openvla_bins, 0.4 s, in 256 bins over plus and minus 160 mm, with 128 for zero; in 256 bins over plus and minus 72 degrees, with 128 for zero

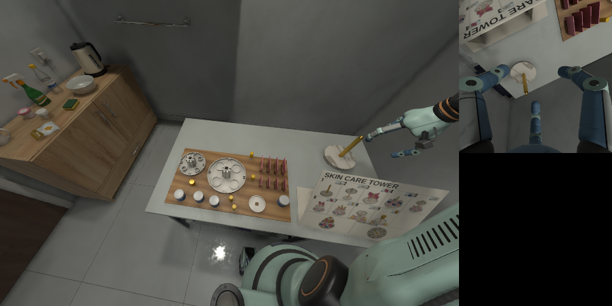R 535 -43 530, -11 39 92, -43 -85 31, 87, tips 0 -56 147, 43 25 147, -43 25 147. Base. Camera 1559, 0 -56 -83

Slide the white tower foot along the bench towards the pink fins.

148 116 196 141 158 176 135 128 131 128 127 127 128 129 127 128 128 128 128
